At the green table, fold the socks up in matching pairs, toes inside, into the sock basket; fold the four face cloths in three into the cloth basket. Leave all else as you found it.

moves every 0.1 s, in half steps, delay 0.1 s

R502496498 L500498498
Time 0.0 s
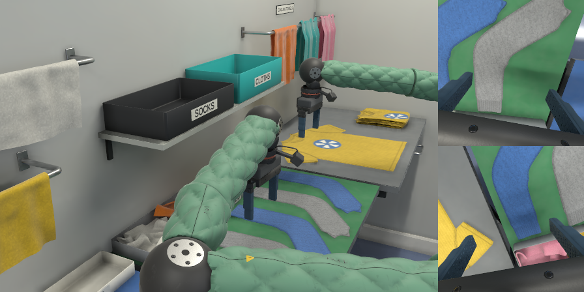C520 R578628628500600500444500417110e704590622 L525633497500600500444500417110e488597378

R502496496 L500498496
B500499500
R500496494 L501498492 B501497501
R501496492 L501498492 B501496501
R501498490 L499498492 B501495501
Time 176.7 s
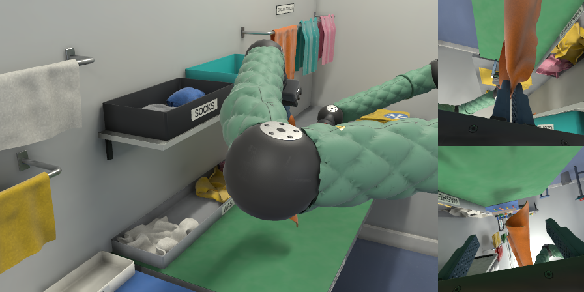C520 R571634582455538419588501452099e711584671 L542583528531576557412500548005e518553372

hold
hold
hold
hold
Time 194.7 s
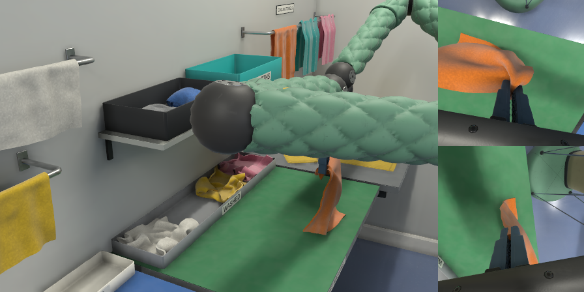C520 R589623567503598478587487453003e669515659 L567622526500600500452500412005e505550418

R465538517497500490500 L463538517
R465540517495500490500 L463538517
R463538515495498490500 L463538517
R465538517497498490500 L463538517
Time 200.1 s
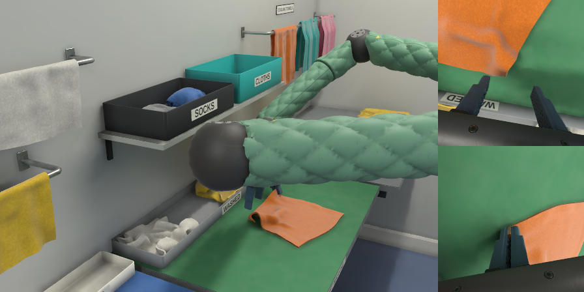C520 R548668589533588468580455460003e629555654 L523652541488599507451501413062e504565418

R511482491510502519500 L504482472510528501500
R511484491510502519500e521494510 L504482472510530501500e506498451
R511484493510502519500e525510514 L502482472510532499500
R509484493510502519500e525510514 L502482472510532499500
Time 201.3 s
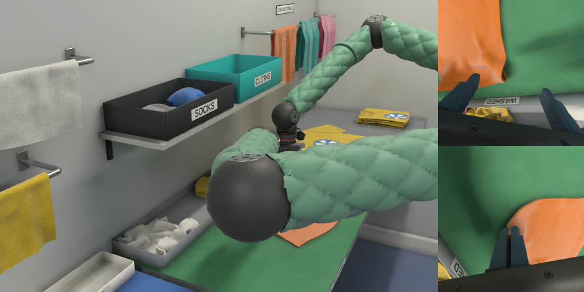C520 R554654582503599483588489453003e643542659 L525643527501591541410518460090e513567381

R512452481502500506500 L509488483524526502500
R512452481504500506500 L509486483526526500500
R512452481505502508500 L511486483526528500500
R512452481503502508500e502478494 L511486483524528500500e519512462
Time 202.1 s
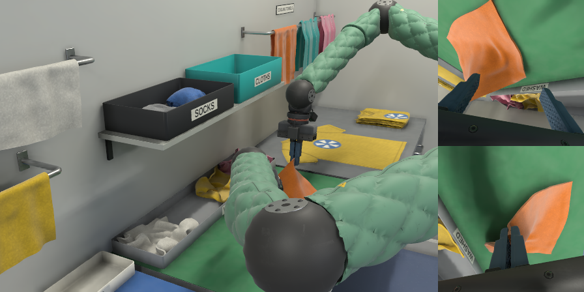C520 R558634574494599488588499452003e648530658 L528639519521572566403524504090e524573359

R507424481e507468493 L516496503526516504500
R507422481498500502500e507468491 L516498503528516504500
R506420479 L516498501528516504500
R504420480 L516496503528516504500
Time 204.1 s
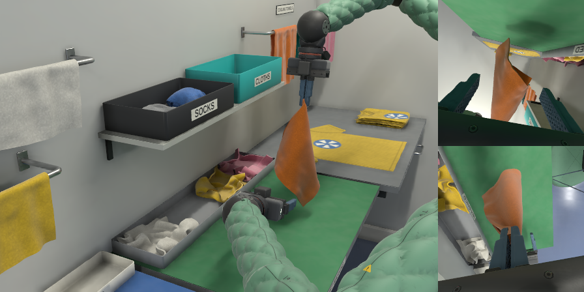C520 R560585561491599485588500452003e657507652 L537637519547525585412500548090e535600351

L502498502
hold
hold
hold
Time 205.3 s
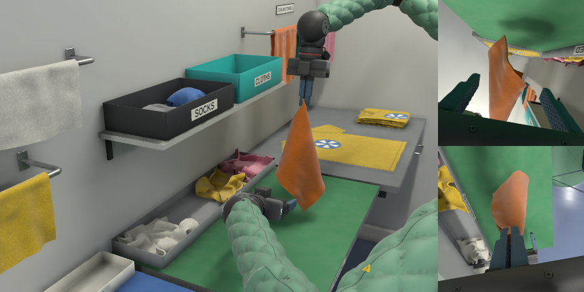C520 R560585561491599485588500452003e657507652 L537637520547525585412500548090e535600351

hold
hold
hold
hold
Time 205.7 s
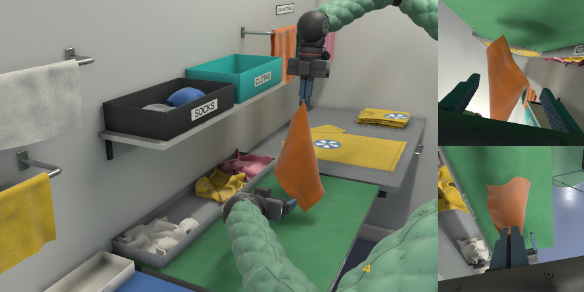C520 R560585561491599485588500452003e657507652 L537637520547525585412500548090e535600351

hold
hold
hold
hold
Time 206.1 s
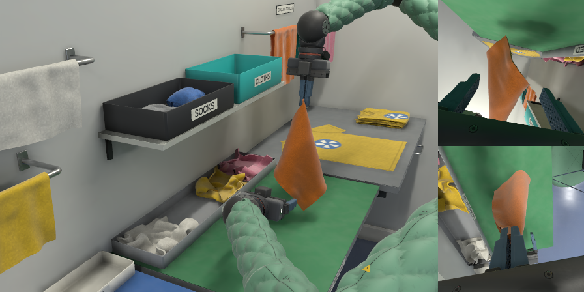C520 R560585561491599485588500452003e657507652 L537637520547525585412500548090e535600351

hold
hold
hold
hold
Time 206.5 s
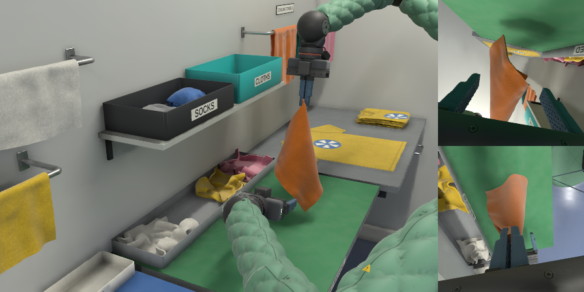C520 R560585561491599485588500452003e657507652 L537637520547525585412500548090e535600351

hold
hold
hold
hold
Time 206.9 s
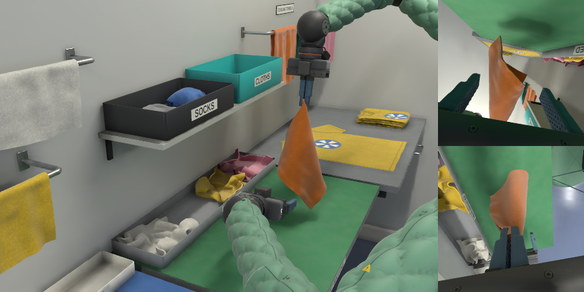C520 R560585561491599485588500452003e657507652 L537637520547525585412500548090e535600351

hold
hold
hold
hold
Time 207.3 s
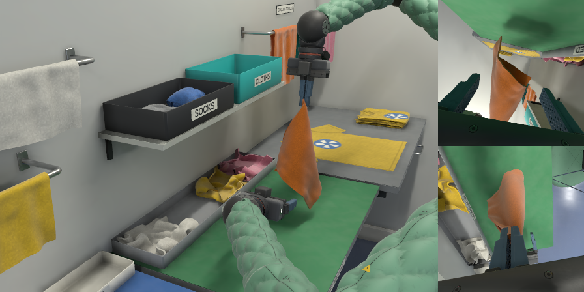C520 R560585561491599485588500452003e657507652 L537637520547525585412500548090e535600351

hold
hold
hold
hold
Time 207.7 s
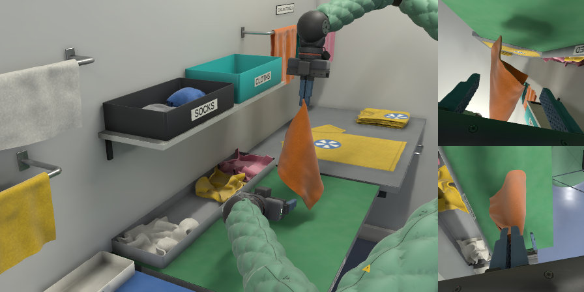C520 R560585561491599485588500452003e657507652 L537637520547525585412500548090e535600351

hold
hold
hold
hold
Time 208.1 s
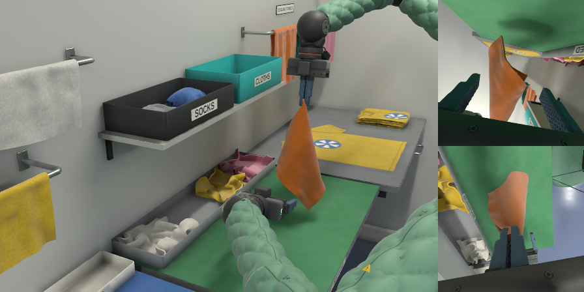C520 R560585561491599485588500452003e657507652 L537637520547525585412500548090e535600351

hold
hold
hold
hold
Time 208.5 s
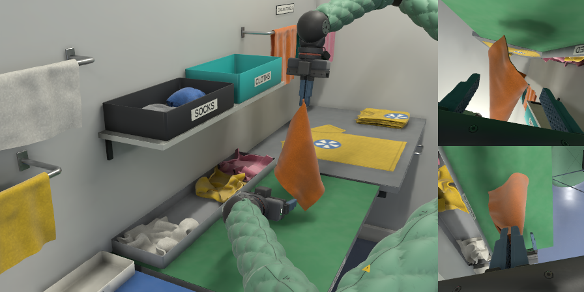C520 R560585561491599485588500452003e657507652 L537637520547525585412500548090e535600351

hold
hold
hold
hold
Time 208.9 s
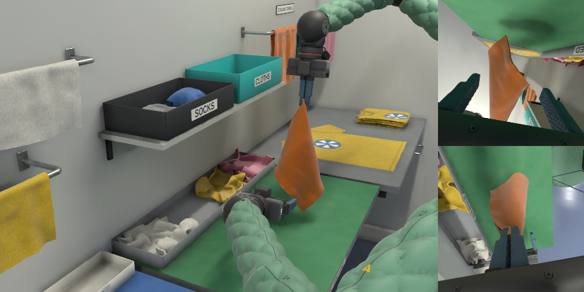C520 R560585561491599485588500452003e657507652 L537637520547525585412500548090e535600351

hold
hold
hold
hold
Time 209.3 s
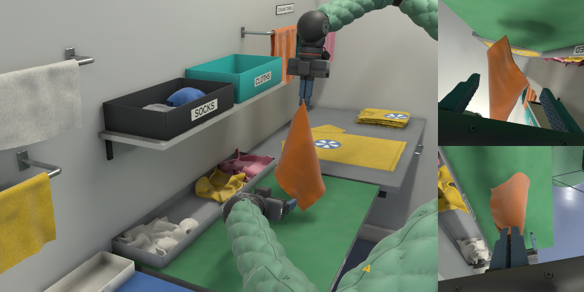C520 R560585561491599485588500452003e657507652 L537637520547525585412500548090e535600351

hold
hold
hold
hold
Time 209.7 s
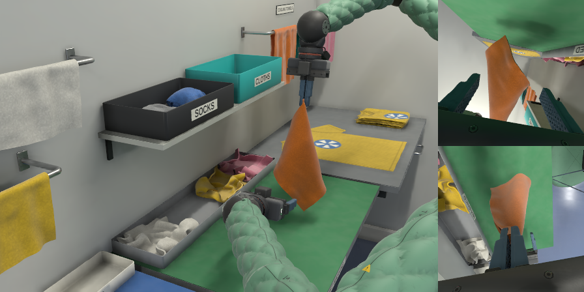C520 R560585561491599485588500452003e657507652 L537637520547525585412500548090e535600351

hold
hold
hold
hold
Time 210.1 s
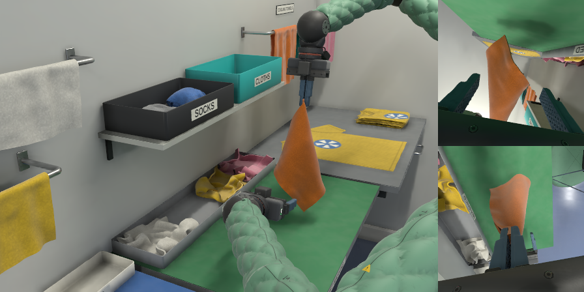C520 R560585561491599485588500452003e657507652 L537637520547525585412500548090e535600351

hold
hold
hold
hold
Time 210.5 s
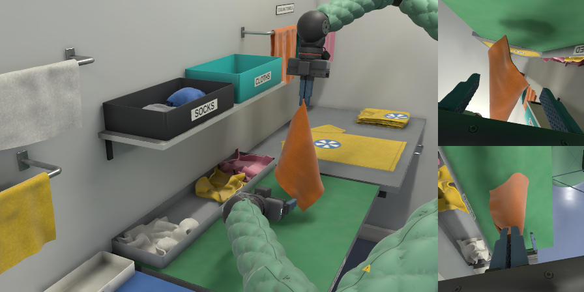C520 R560585561491599485588500452003e657507652 L537637520547525585412500548090e535600351

hold
hold
hold
hold
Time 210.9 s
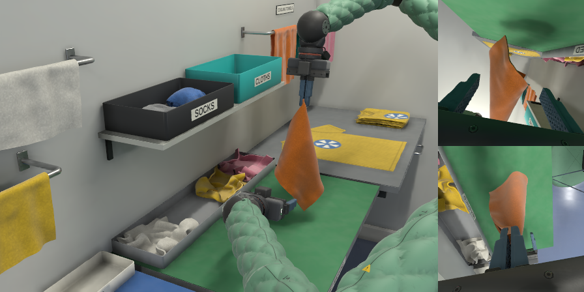C520 R560585561491599485588500452003e657507652 L537637520547525585412500548090e535600351

hold
hold
hold
hold
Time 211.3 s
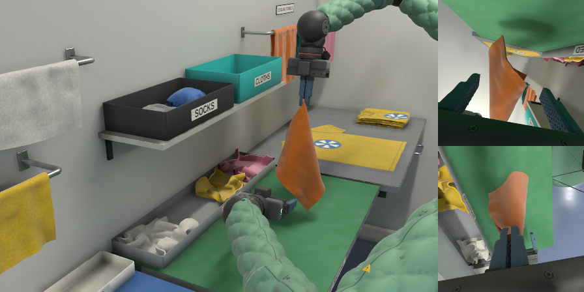C520 R560585561491599485588500452003e657507652 L537637520547525585412500548090e535600351

hold
hold
hold
hold
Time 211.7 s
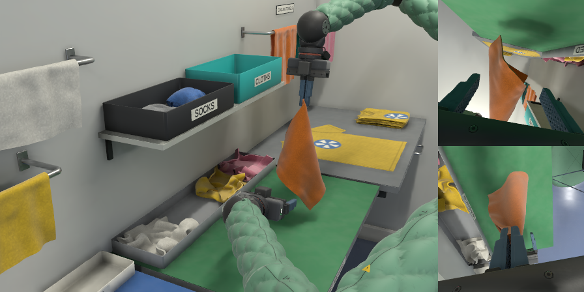C520 R560585561491599485588500452003e657507652 L537637520547525585412500548090e535600351

hold
hold
hold
hold
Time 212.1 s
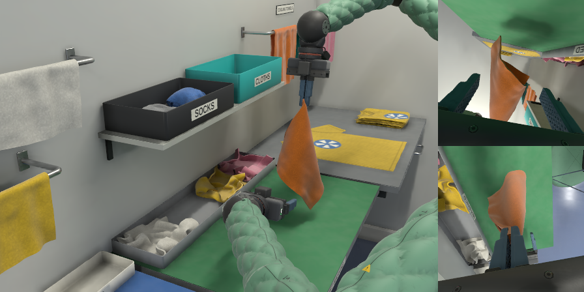C520 R560585561491599485588500452003e657507652 L537637520547525585412500548090e535600351

hold
hold
hold
hold
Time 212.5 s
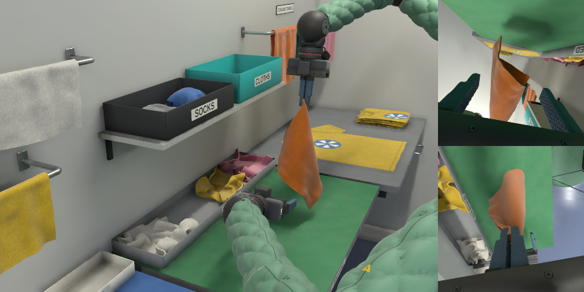C520 R560585561491599485588500452003e657507652 L537637520547525585412500548090e535600351

hold
hold
hold
R500498504498514498500 L504496504500496502494
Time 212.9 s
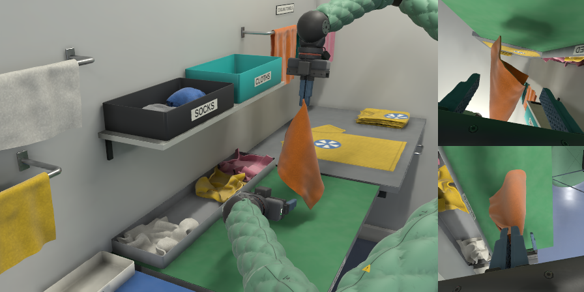C520 R560585561491599485588500452003e657507652 L537637520547525585412500548090e535600351

R497498506496528496500 L506496505500492500500
R497498506496534494500e491494493 L509496507500492500500
R497496506496536494500 L509498507502492500500
R495496506496536496500 L509496507502490500494
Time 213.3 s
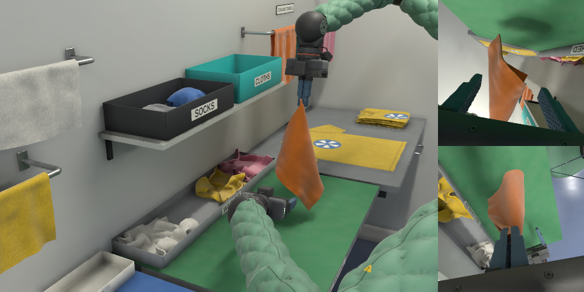C520 R559585562492598484577496436003e657506652 L538637521543525587410500544084e535600350

R495496506496536496500 L509496507502490500500
R497498506496536494500e489492493 L509496509500492500494
R497498506496536494500 L509498509500492500500
R497498506496534494500 L509496507502490500494
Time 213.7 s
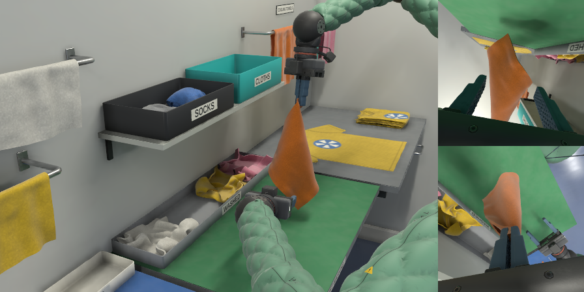C520 R557585563491598483557491418003e658504651 L539637522537524590408500538072e536601350

R497498506496534494500 L509498507502490500500
R497496506496536496500e493490491 L507496507500492500494
R497496506496536496500 L509496507500492500500
R497496506496534494500 L509496507502490500500
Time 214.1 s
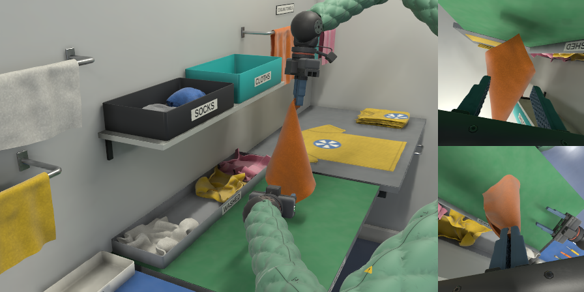C520 R556585564490598483534487407003e658502650 L540637524531523592405500532060e536600350

R497498506496536494500 L509496507502490500500
R495498506496536494500e489490491 L509496509500490500500
R497498506496534494500 L509496507500492500500
R497496506496534494500 L509496507502492500500
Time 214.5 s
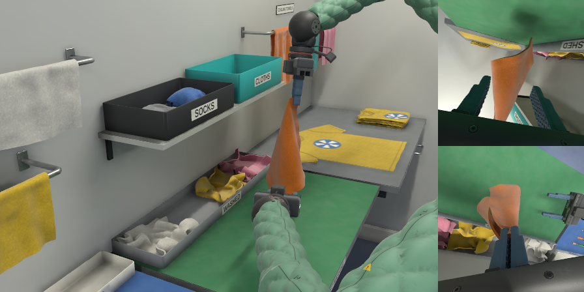C520 R554585565490598482509483402003e659499648 L542637525524523594403500525060e536600350

R497498506496536494500 L509498507502492500500
R497496506496536494500e489492491 L509496507502490500500
R497496506496534494500 L509496507500490500500
R497496506494534495500 L511496507500492500500
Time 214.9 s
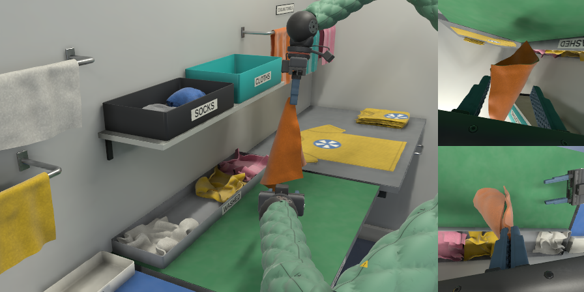C520 R553585567490598481483480404003e659497647 L543637527518521596402500519060e535599350

R497498506494536495500e489494491 L511496509500492500500
R497498506494534495500 L511498509500490500500
R497496506496534494500 L509496507502490500500
R497496506496534494500 L511496507502492500500
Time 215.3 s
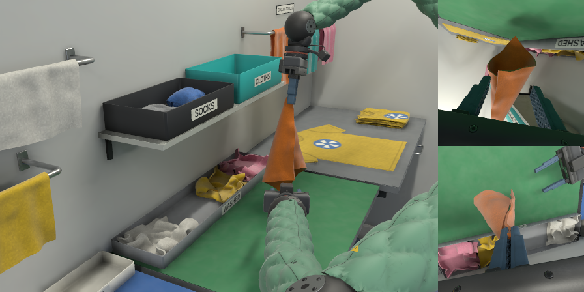C520 R552585568489597479459477412003e659494646 L544637528512521597401500512060e532594353

R496498504496534494500e487490489 L510496505500492502500
R497498506494534495500 L509494507500492502500
R497496506494534495500e488510501 L509496507502490500500
R497498508493536493500e487526511 L511496507502490500500
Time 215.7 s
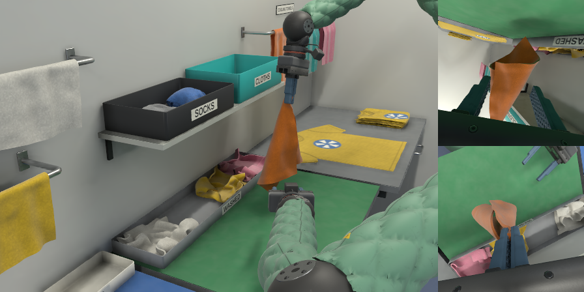C520 R550585569488597479437476426003e659492644 L546636529506520598400499506060e529590355

R495498508493536493500e487518507 L511496507500492500500
R495498506496534494500e486502497 L509496509500492500500
R496496504496536494500 L511496507500490500500
R498496502494536495500e490510503 L510496505502490500500
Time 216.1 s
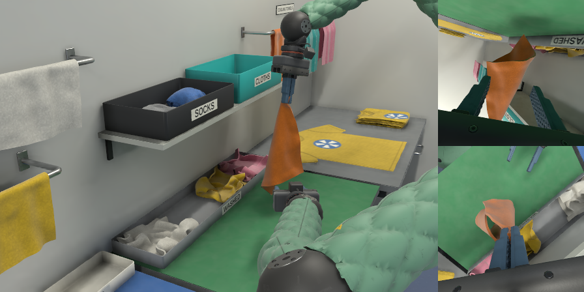C520 R548585570488597478419477445003e659493645 L547636531499519598400500499060e527589358

R500496502493536493500e487526513 L510496505502490500500
R500498504493536493500 L509498509500490500500
R498498504493536493500 L509496509500488500500
R498498504493534493500 L509496507500488500500
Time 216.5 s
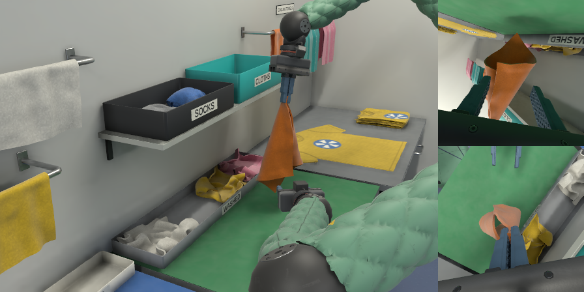C520 R548585571487596477407480469003e659495646 L549636532492518598400500492060e525588361

R500496502493534491500e486512501 L510496505500490502500
R500496502493536493500e487524509 L511496507500490502500
R500498502493536493500 L511498507500490500500
R498498504493536493500 L509498507500490500500
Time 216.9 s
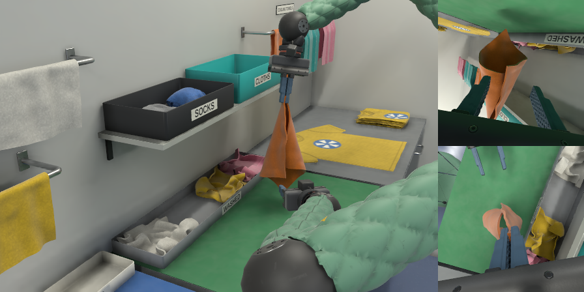C520 R547585571487596475401485495003e659495646 L550636533484518597401500484060e523589365

R498498504493536491500 L510498505500488500500
R498496502493536493500e488512503 L511496507500488500500
R500496502493536493500e489524511 L511496507502490500500
R500498504493536493500 L509496507502490500500
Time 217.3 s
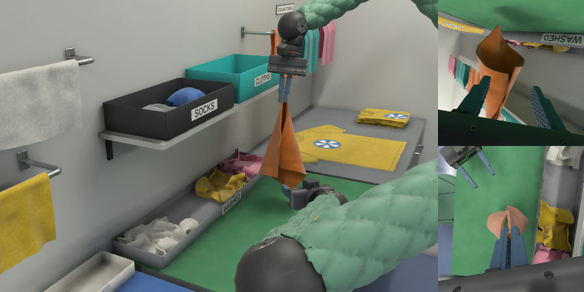C520 R546585571486596474403491521003e659495646 L552636535477518596403500476060e521591369

R498498504493536493500 L509496507500488500500
R498496502493534493500 L511496507500488500500
R500496500493532493500 L510498505500490502500
R502498500496522494500 L506498503500494502500
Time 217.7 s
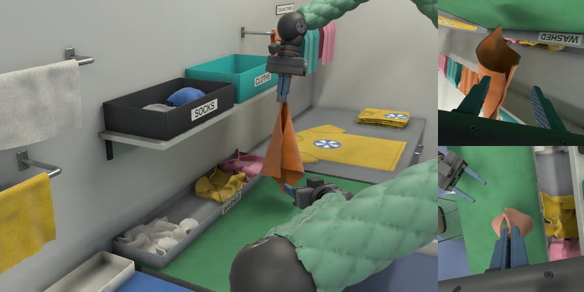C520 R545585572485595473411499545003e659495646 L553636536469517594405500469060e519594374

R502498502
hold
hold
hold
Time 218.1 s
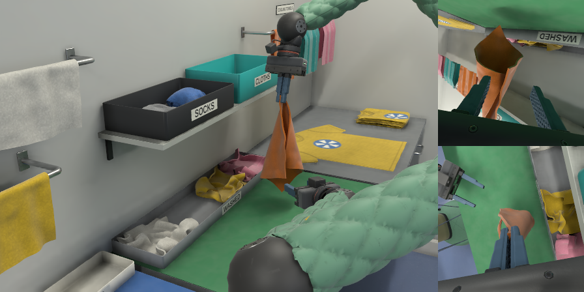C520 R545585572485595473414501551003e659494645 L553636536468517593406500467060e519595376

hold
R504496500
L500496502
hold
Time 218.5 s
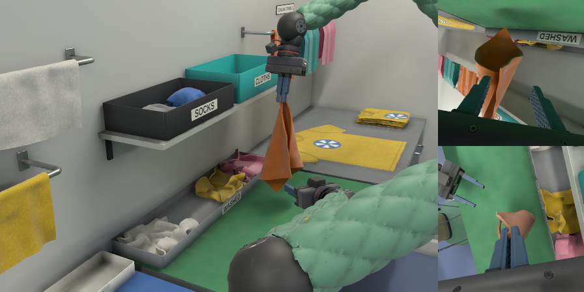C520 R545585572485595473414501551003e659494645 L553636536468517593406500467060e519595376

R504498502
L504498500
hold
hold
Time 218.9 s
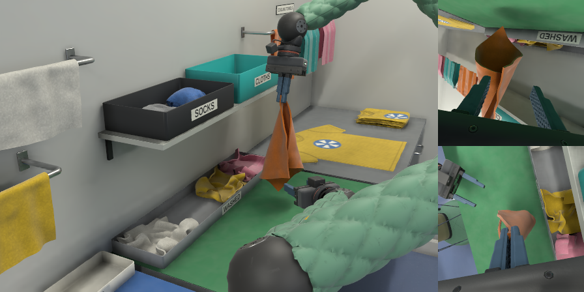C520 R545585572485595473414501551003e660494646 L553635537468517593406500467060e519595376

L502498500
hold
hold
hold
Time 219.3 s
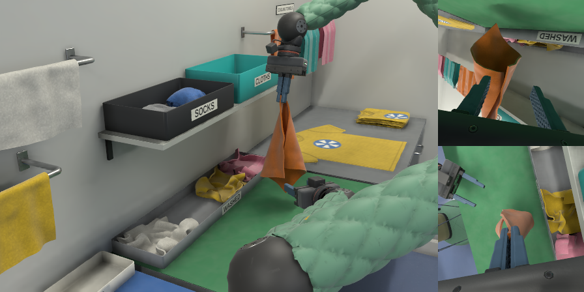C520 R545585572485595473414501551003e660494646 L553636537468517593406500467060e519595376

hold
hold
hold
hold
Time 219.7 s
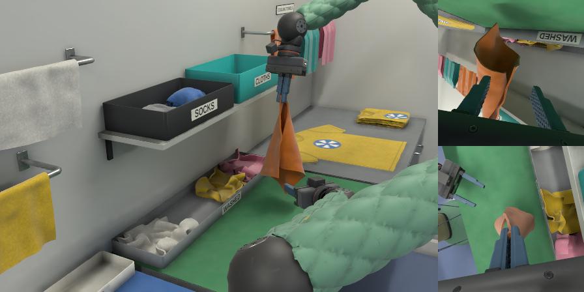C520 R545585572485595473414501551003e660494646 L553636537468517593406500467060e519595376

hold
hold
hold
hold
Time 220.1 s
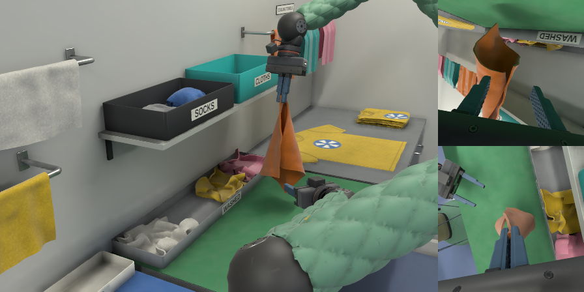C520 R545585572485595473414501551003e660494646 L553636537468517593406500467060e519595376

hold
hold
hold
hold
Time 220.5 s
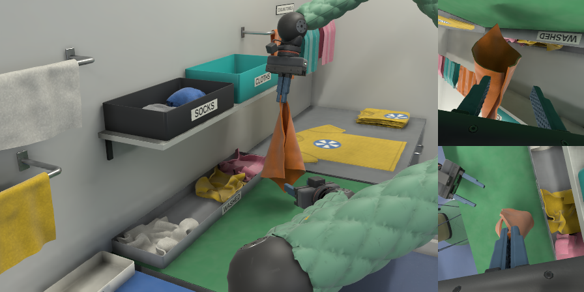C520 R545585572485595473414501551003e660494646 L553636537468517593406500467060e519595376

hold
hold
hold
hold
